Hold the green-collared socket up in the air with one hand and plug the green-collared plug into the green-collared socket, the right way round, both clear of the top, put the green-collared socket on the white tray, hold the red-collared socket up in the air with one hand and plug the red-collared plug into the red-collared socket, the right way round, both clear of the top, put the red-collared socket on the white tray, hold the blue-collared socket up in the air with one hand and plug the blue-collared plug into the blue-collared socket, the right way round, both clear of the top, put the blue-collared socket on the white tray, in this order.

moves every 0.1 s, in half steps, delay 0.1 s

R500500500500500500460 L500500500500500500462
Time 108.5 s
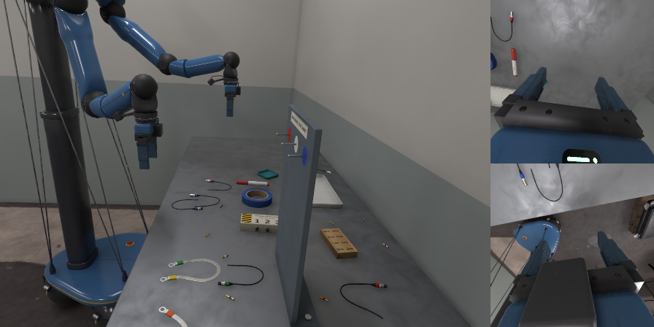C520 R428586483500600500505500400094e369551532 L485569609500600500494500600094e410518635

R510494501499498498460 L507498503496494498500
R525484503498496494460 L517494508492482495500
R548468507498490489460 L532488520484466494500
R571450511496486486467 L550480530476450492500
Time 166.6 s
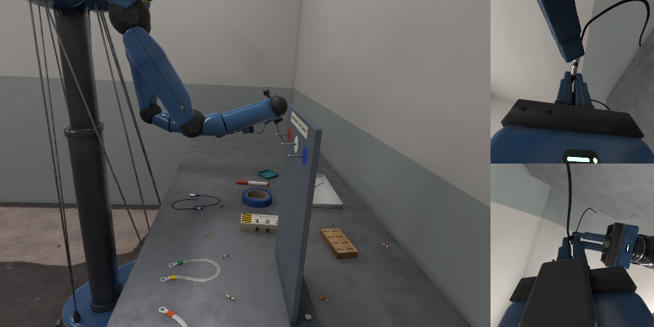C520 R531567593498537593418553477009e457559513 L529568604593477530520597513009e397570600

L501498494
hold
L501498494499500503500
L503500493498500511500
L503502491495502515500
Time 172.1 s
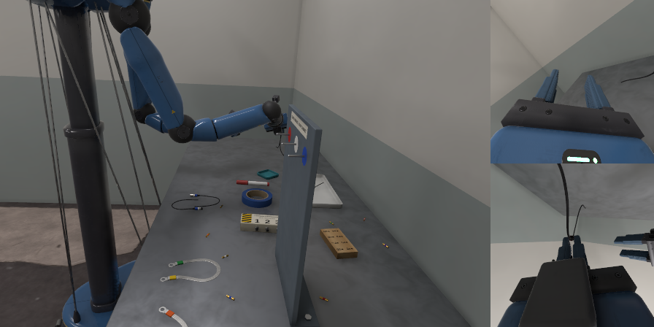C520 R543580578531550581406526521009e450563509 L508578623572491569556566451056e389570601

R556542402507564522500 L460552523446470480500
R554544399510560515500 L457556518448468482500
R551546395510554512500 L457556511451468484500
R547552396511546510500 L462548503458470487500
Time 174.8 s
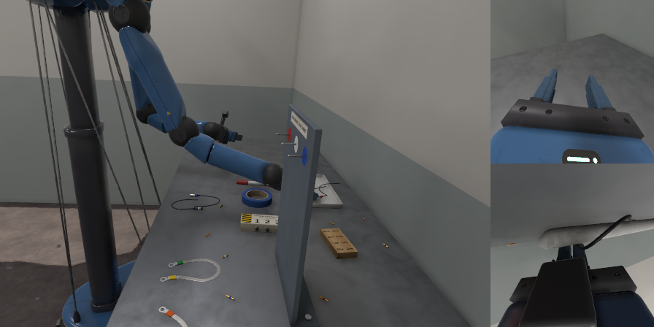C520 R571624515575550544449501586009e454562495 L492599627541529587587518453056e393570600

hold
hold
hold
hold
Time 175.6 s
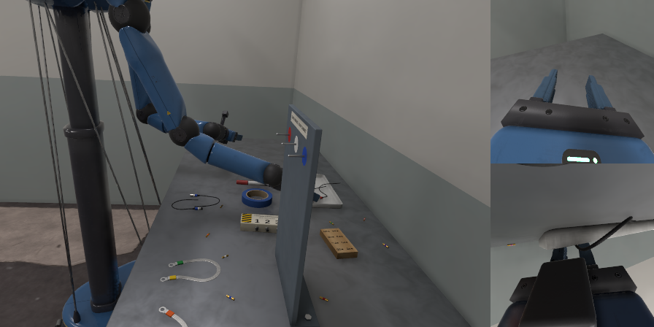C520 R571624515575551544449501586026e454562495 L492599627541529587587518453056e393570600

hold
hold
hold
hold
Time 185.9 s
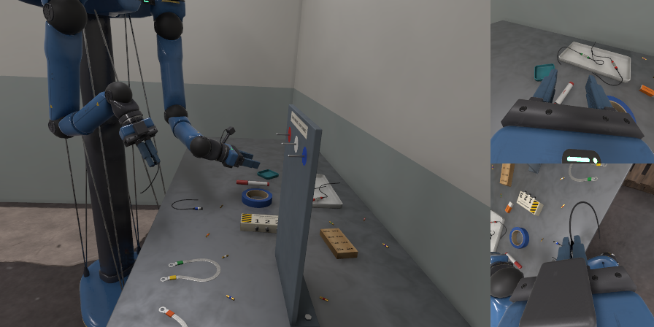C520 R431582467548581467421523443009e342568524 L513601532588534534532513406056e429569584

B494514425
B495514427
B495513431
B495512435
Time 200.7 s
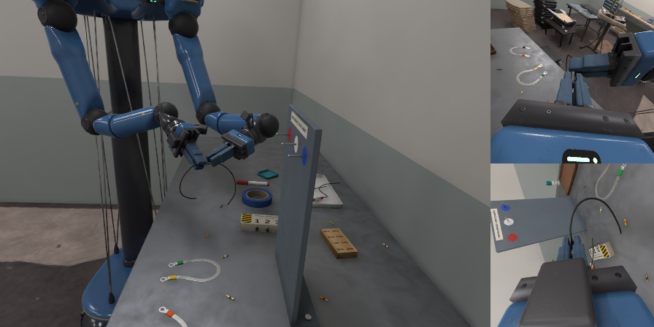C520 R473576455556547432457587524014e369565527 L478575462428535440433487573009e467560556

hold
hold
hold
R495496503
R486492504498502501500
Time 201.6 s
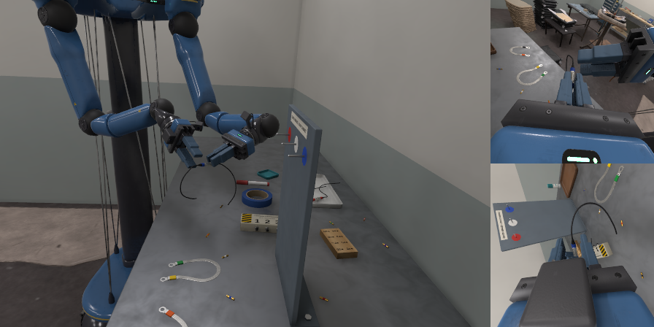C520 R467572458555546431456587523032e363567530 L479575462428535440433487573009e467560556

R476482518500502500540 L558478512500494496500
R485490510500502500540 L592466521499490491500
R493494504500500500540 L603464526501488490500
R499498503500500500540 L594466527501490490500
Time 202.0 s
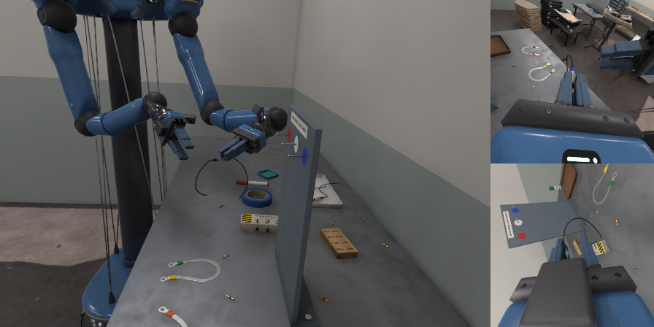C520 R462569461555546431457587524040e360568532 L494569465434538435428491569009e475556556

R500500500500500500540 L569474522500492493500
R500500500500500500532 L542482518500494496500
R497498499 L521490510
hold
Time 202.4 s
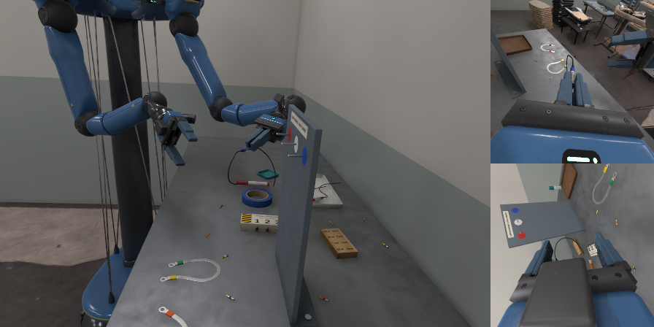C520 R462569462555546431457587524094e360568532 L508564470439541432424495564009e480554557

hold
hold
hold
hold
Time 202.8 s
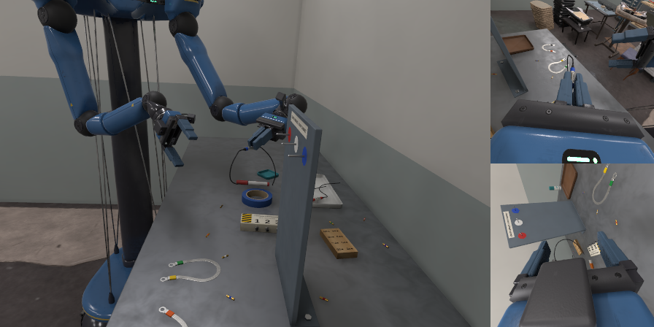C520 R462569461555546431457587524094e360568532 L508564470439541432424495565009e480554556

hold
hold
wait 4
R500502500 L500502500
R500514500e500514500 L500512500e498516501
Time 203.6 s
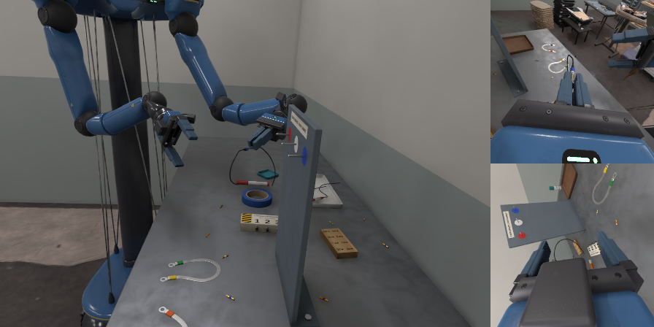C520 R462569462555546431457587524094e360568532 L508564470439541432424495565009e480554556

R500530500e500532500 L500530500e498534501
R500542500e498542501 L500544500e498544501
R500548500e497542502 L500548500e498544501
R500548500e497542502 L500546500e498542501
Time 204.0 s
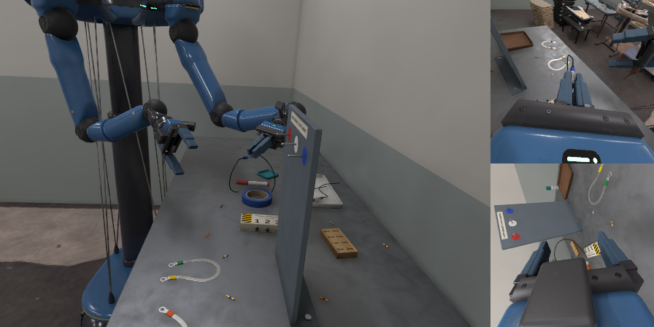C520 R462578461555546431457587524094e360576532 L508573470439541432424495565009e480562557

R500538500e500540500 L500538500e500542500
R498524501e502536499 L500524500e500536500
hold
hold
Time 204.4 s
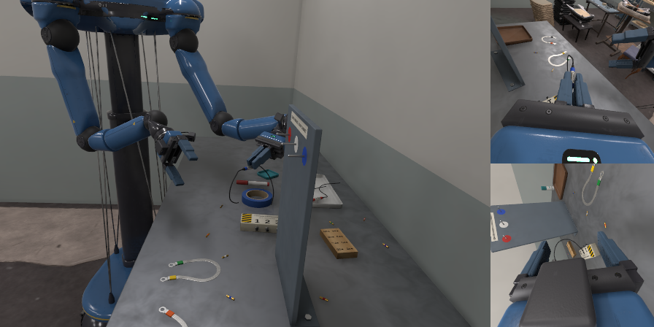C520 R462584461555546431457587524094e360583532 L508579470439541432424495564009e480569556

hold
hold
hold
hold
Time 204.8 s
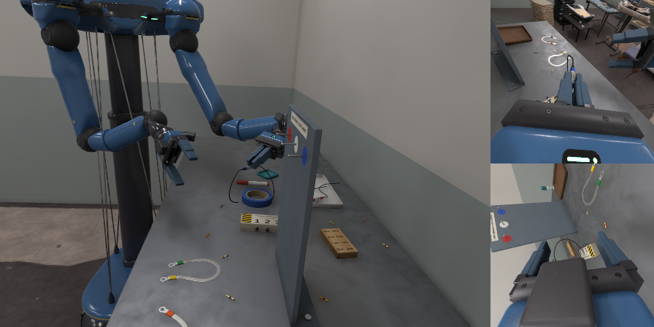C520 R462584462555546431457587524094e360583532 L508579470439541432424495564009e480569556

hold
hold
hold
hold
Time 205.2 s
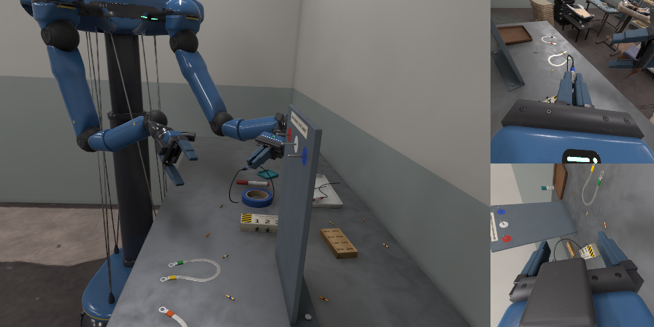C520 R462584462555546431457587524094e360583532 L508579470439541432424495564009e480569556

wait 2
L514498517499496498500
L531500537499490498500
L550500566499484498500
L565500589498480497500
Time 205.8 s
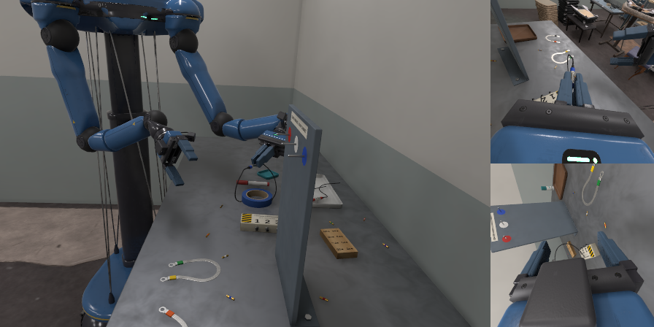C520 R462584461555546431457587524094e360583532 L515579478445541427419496559009e480571562

L571502602500478496500
L568506609500476496500
L562508610500476496500
L557510613500476496500
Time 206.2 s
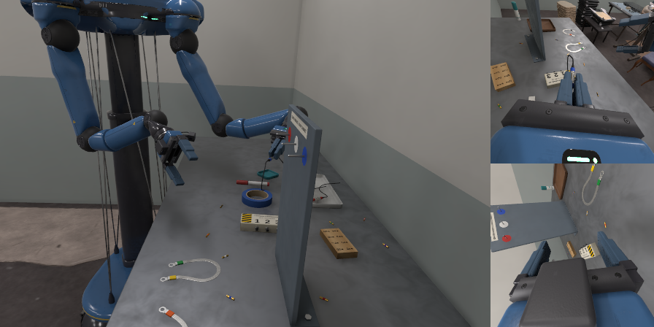C520 R462584462555546431457587524094e360583532 L530580502461542418410500543009e479574574

L552514614502476496500
L551518615502476496500
L549526616502476496500
L546534615502476496500
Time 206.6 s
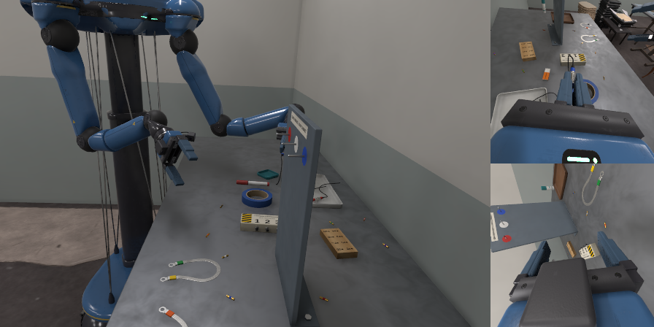C520 R462584462555546431457587524094e360583532 L542584527478544413403502525009e477577585

L544546609503478498500
L547558603506482498500
L548574586507488500500
L545588566507494500500
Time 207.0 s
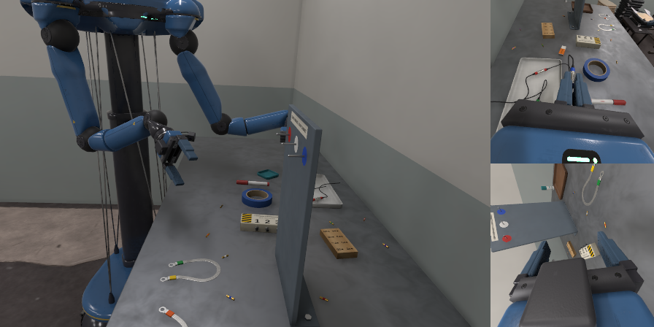C520 R462584462555546431457587524094e360583532 L552597550490546412401502512009e478576592

L533582540507500503500
L521566517507504503500
L512544504506504501500
L504526500
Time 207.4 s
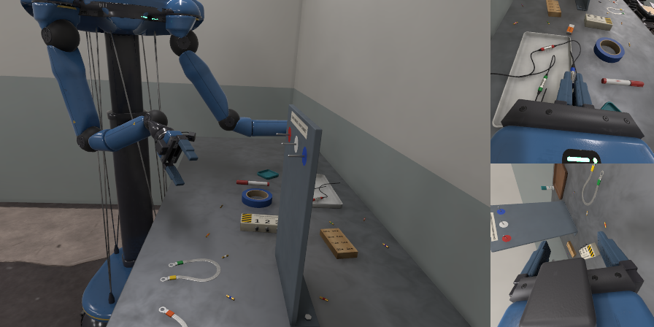C520 R462584462555546431457587524094e360583532 L557612555488549414401500514009e486571595

hold
L499502498502502499500
hold
L500500500500500500500
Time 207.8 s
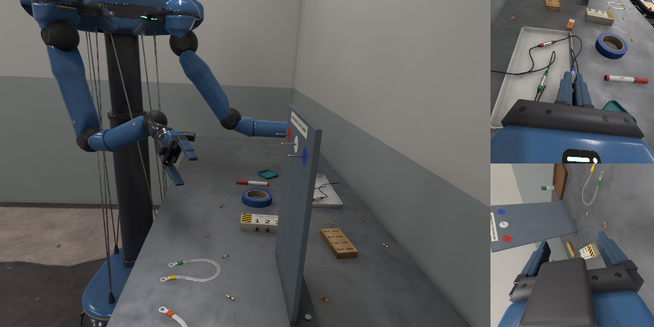C520 R462584462555546431457587524094e360583532 L557613555487550415401501515009e487571594

hold
hold
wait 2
L509518499
L517536496
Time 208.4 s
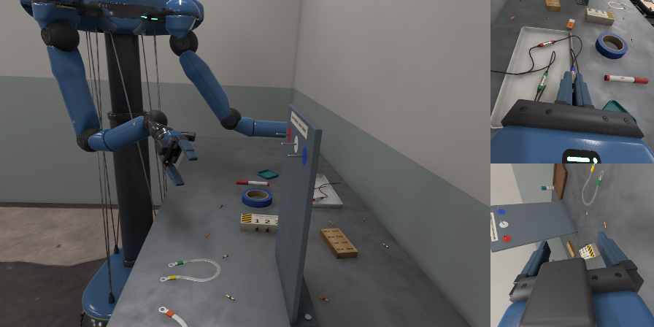C520 R462584462555546431457587524094e360583532 L558614555488550414401501515009e488570595

L518538495501502502500
L519534497
L518528498
L511520498
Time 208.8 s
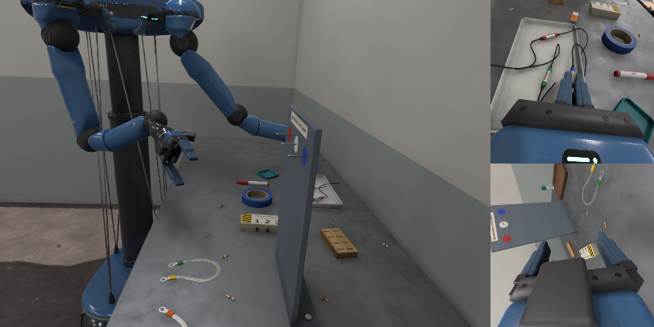C520 R462584462555546431457587524094e360583532 L562622554486550414401499516009e496564595

L504512500
L500508500500500500517
hold
hold
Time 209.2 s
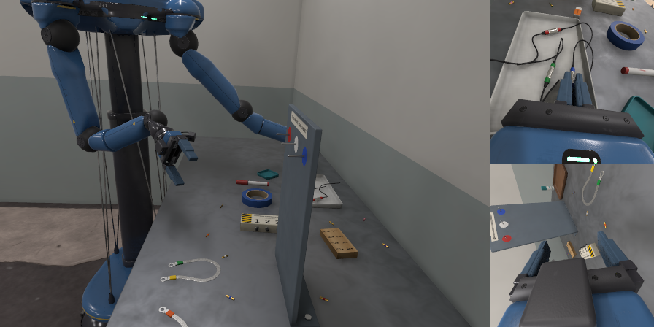C520 R462584462555546431457587524094e360583532 L563625554486550415401499516009e499561595

hold
hold
hold
hold
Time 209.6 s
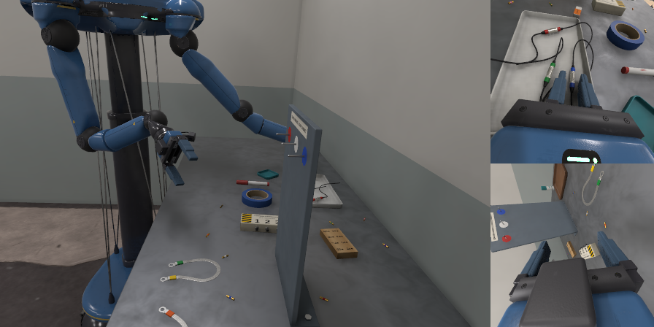C520 R462584462555546431457587524094e360583532 L563625554486550415401499516026e499562595

hold
hold
hold
hold
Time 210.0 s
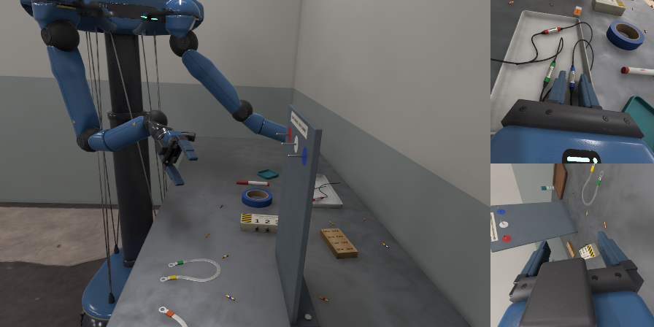C520 R462584462555546431457587524094e360583532 L563625554486550415401499516026e499562595

hold
hold
hold
hold
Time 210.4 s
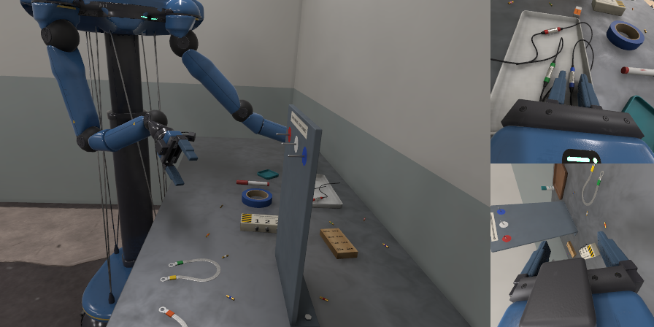C520 R462584462555546431457587524094e360583532 L563625554486550415401499516026e499562595

hold
L503486501
L504470500499498498500
L501454502
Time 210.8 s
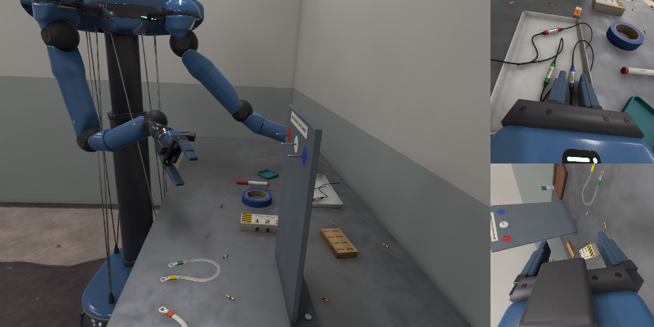C520 R462584462555546431457587524094e360583532 L563622554487550414401500515026e497563595

L495440503497498499500
L486434504497496499500
L476436504497496499540
L464440504497496499540
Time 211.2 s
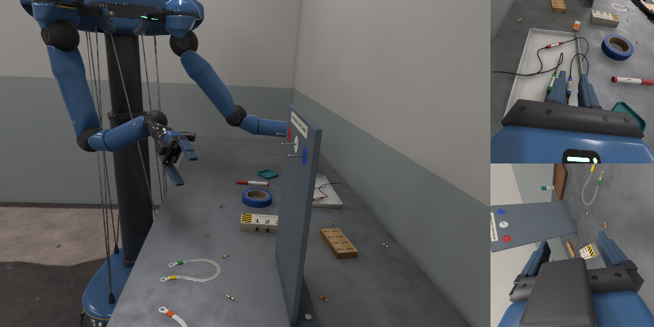C520 R462584462555546431457587524094e360583532 L561610555489549414401501513026e488570595

L456442505497496499540
L446442504499498498540
L438444504498498497540
L440452503499498498534
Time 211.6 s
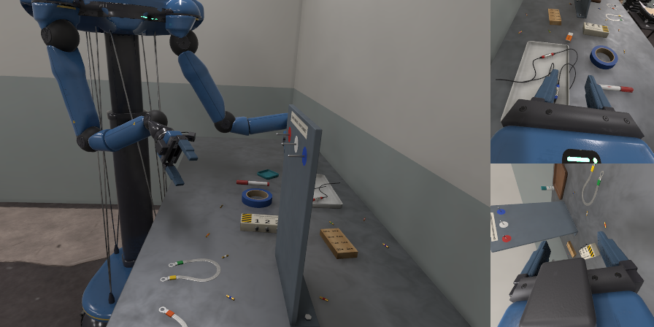C520 R462584462555546431457587524094e360583532 L551597556493549413401503510066e475577594

L446460501499498498500
L462474501
L477486501
L490492499498500501500
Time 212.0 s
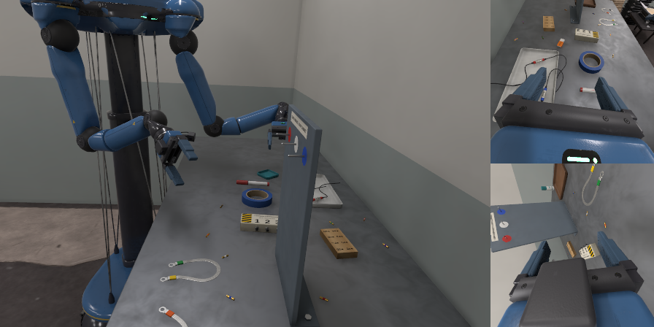C520 R462584462555546431457587524094e360583532 L541589556495549413400504508094e467580593

hold
L500500500
hold
hold
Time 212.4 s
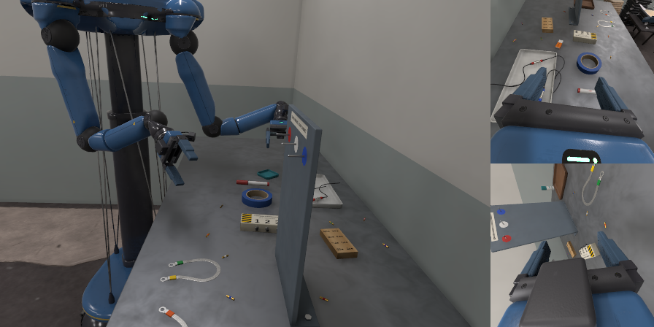C520 R462584462555546431457587524094e360583532 L540589556495549413400504508094e467580593

hold
hold
L503500501
hold
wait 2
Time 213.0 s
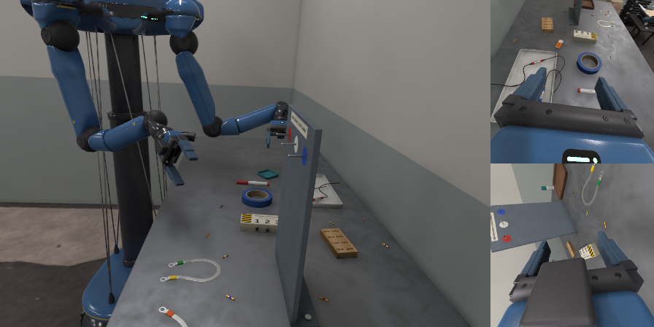C520 R462584462555546431457587524094e360583532 L541589556495549413400504508094e468580593

hold
hold
hold
hold
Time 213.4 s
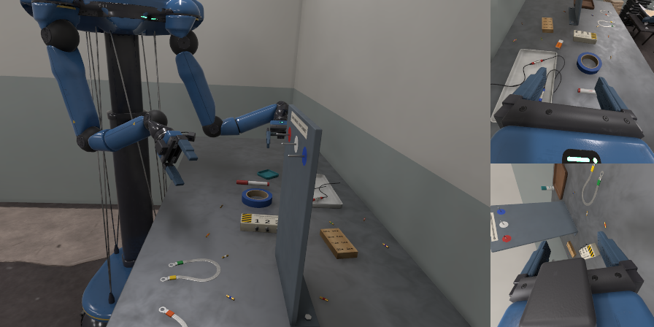C520 R462584462555546431457587524094e360583532 L540589556495549413400504508094e467580593

hold
hold
hold
hold
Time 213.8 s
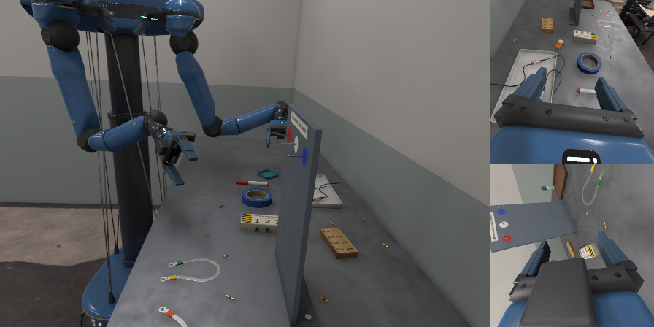C520 R462584462555546431457587524094e360583532 L540589556495549413400504508094e467580593

done
